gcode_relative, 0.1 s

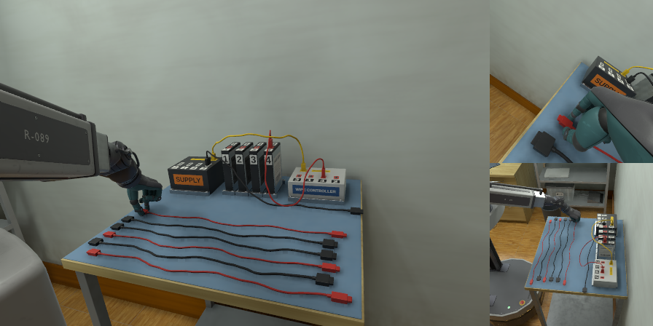R 612 244 15, 0 13 -99, 100 1 0, 0, tips 14 37 122, 16 64 122, 7 33 77, -8 30 69, -17 31 62. Base. Camera 1 -329 386, 88 35 -31, 34 -94 -9

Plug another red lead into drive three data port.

G91 G1 X-0.2 Y-0.5 Z-0.2 A4.1 B0.0 C0.1 S0.0
M100 (index) 0.0 -1.5 0.1
